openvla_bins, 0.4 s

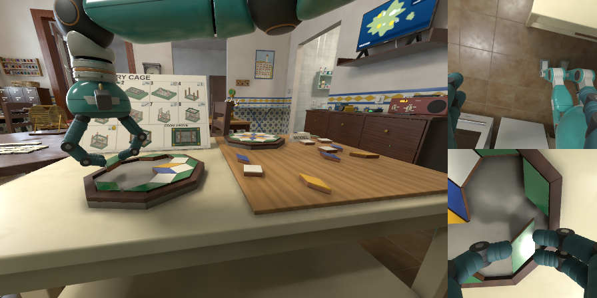R -219 26 316, -1 96 27, -75 17 -64, 20, tips 0 -19 130, 12 18 132, -12 18 131. L -401 -100 -51, 0 96 27, 95 -9 31, 126, tips 0 75 145, 12 -74 147, -12 -74 147. Base. Head -19 16. Camera 158, 0 -96 -27

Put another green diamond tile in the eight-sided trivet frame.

113 134 125 128 126 128 11 128 128 128 128 128 128 128 128 128 128 128 128 128 128 128 255 128 128 128 128 128 128 128 128 128 128 128 128 128 128
